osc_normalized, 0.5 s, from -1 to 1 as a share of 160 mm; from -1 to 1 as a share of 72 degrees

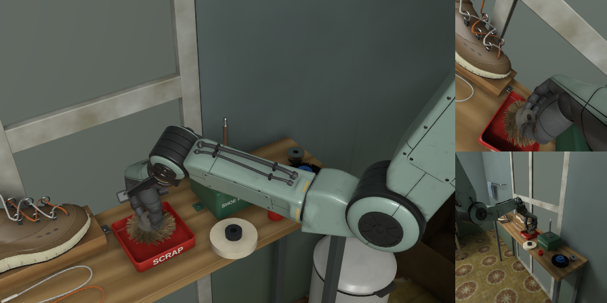R 616 222 77, 0 0 -100, 100 -6 0, 28, tips 19 31 149, 31 77 150, 8 78 150, -14 51 67. Camera -111 525 827, 65 -45 -61, -58 -82 -2

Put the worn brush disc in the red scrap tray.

[-0.002, 0.000, -0.179, 0.000, 0.000, 0.000, 0.78, 0.009, -0.001, 0.001, 0.000, 0.000, 0.000, 0.000, 0.000, 0.000, 0.000, 0.006, 0.001]
